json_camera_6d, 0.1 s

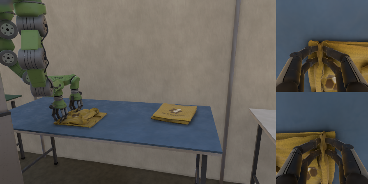R -549 199 1403, 2 97 25, -97 -4 26, 6, tips 18 -8 145, 18 14 145, -18 14 146, -18 -7 145. L -494 150 1591, 2 97 25, 97 4 -26, 5, tips 18 6 145, 18 -16 145, -18 -16 145, -18 5 145. Base. Camera 548, -2 -97 -24
{"right": {"position": [-0.549, 0.199, 1.403], "rotation": [-0.259, 0.246, -0.934, -0.966, -0.043, 0.256], "gripper": 0.006, "thumb": [0.018, -0.008, 0.145], "index": [0.018, 0.014, 0.145], "middle": [-0.018, 0.014, 0.146], "ring": [-0.018, -0.007, 0.145]}, "left": {"position": [-0.494, 0.150, 1.591], "rotation": [0.260, -0.244, 0.934, 0.965, 0.041, -0.258], "gripper": 0.005, "thumb": [0.018, 0.006, 0.145], "index": [0.018, -0.016, 0.145], "middle": [-0.018, -0.016, 0.145], "ring": [-0.018, 0.005, 0.145]}, "base": [0.000, 0.000, 0.000]}

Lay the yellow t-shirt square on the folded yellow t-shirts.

{"right": {"position": [-0.547, 0.191, 1.400], "rotation": [-0.259, 0.242, -0.935, -0.966, -0.043, 0.257], "gripper": 0.000, "thumb": [0.019, 0.015, 0.131], "index": [0.018, -0.020, 0.125], "middle": [-0.018, -0.023, 0.123], "ring": [-0.018, 0.028, 0.121]}, "left": {"position": [-0.494, 0.143, 1.589], "rotation": [0.261, -0.242, 0.935, 0.965, 0.042, -0.258], "gripper": 0.000, "thumb": [0.018, -0.018, 0.130], "index": [0.018, 0.020, 0.124], "middle": [-0.018, 0.020, 0.124], "ring": [-0.018, -0.029, 0.120]}, "base": [0.000, 0.000, 0.000]}
